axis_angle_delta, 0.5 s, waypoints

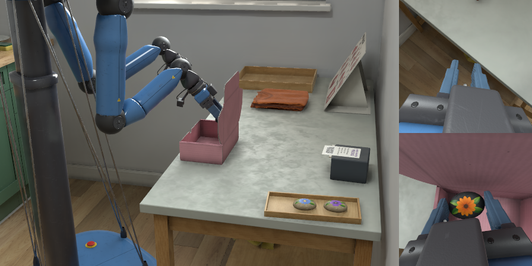R 428 -307 879, 45 -45 -77, -68 -73 4, 65. L 593 47 886, 54 -26 -80, -44 -90 0, 26. Base. Camera -790 -1663 1530, 59 72 -37, 77 -64 -3

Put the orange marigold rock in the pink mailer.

right position: 0.3 -0.1 -4.6; rotation: 0.85 0.52 0.05 7.4; gripper: 5.5
left position: 0.0 0.0 0.0; gripper: 2.6
base: 0.0 0.0 0.0
